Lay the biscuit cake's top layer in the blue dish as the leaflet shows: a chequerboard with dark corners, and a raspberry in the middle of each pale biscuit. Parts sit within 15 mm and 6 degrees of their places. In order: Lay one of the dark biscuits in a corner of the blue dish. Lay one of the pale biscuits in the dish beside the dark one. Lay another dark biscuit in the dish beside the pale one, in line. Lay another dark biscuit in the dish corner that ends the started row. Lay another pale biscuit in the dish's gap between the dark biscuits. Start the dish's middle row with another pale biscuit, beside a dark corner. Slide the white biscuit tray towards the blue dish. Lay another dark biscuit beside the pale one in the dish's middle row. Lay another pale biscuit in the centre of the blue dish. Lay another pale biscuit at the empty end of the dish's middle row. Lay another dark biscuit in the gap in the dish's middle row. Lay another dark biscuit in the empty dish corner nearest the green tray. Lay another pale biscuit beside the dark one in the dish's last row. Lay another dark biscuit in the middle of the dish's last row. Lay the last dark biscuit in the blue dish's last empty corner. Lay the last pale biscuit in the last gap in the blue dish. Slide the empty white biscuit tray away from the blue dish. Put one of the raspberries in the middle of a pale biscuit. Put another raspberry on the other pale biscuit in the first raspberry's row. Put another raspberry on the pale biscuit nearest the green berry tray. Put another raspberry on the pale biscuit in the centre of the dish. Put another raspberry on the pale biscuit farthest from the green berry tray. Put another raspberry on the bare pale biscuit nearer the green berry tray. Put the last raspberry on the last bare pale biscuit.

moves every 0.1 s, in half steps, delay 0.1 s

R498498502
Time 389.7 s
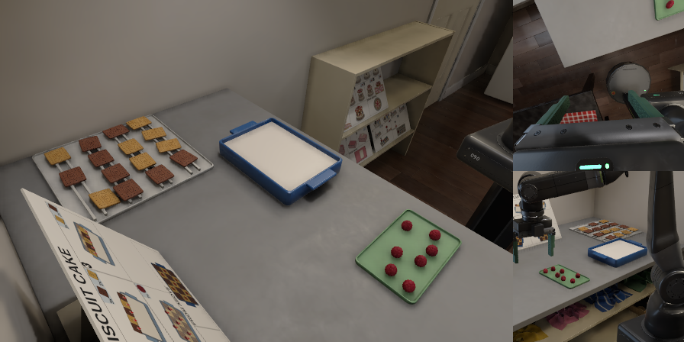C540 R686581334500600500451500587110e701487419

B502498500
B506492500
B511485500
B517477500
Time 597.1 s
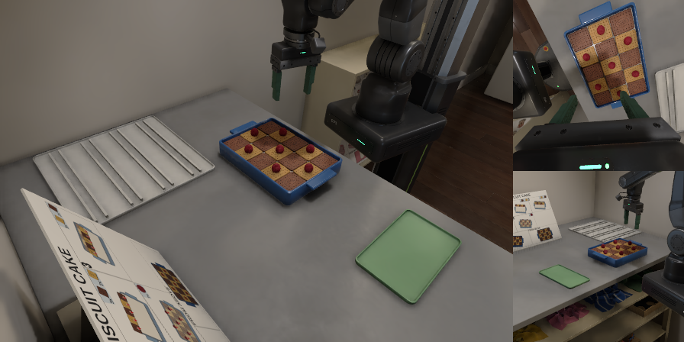C540 R527603444500600500411500455080e591485476

hold
hold
hold
hold
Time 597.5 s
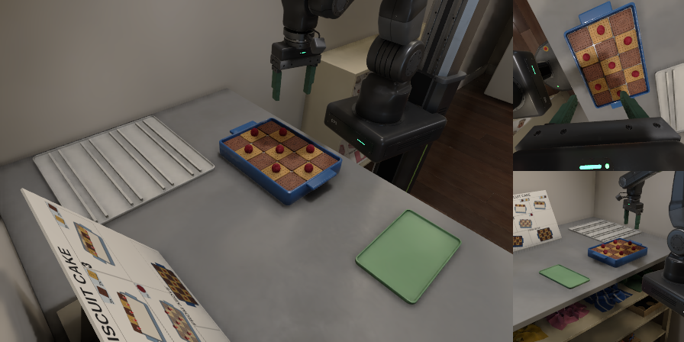C540 R527603444500600500411500455080e591485476

hold
hold
hold
hold
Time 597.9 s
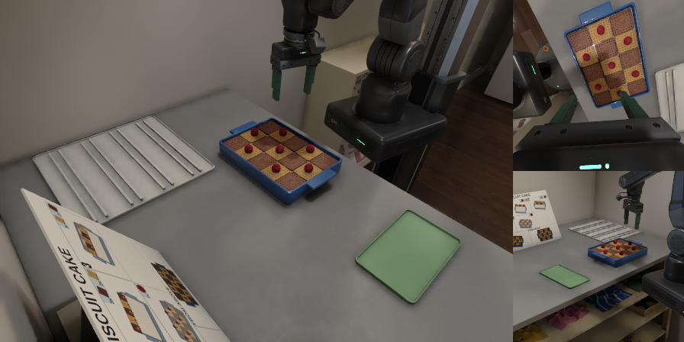C540 R527603444500600500411500455080e591485476

done
